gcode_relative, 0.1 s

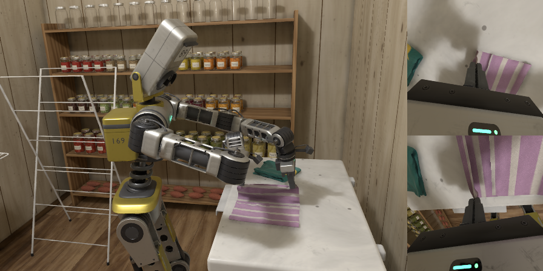R 376 12 934, 15 29 -94, -24 -92 -32, 2. L 564 -41 939, 22 12 -97, -25 -95 -18, 3. Base. Camera 253 -1268 1535, -2 95 -30, 100 0 -4

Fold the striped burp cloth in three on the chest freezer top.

T1 G91 G1 X-3.0 Y-8.9 Z1.5 A1.4 B0.0 C0.2 S4.0
T2 G91 G1 X-2.8 Y-8.2 Z2.5 A0.9 B-0.5 C0.0 S4.2
